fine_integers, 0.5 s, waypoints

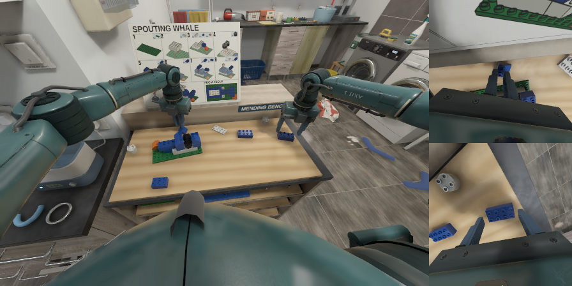R 499 -374 56, 0 0 -100, -34 -94 0, 73. L 600 76 57, 0 0 -100, -33 -94 0, 13. Base. Head -7 48. Camera 107 -10 465, 66 -9 -74, -13 -99 0
49941,-37353,5632,-30924,5474,-63,7344,60003,7627,5659,-30959,5306,-24,1321,0,0,0,-1308,8391

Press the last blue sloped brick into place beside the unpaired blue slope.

49932,-37337,5640,-30924,5483,-62,7344,60017,7628,4262,-30960,5301,-28,1321,3,-15,0,-1296,8382
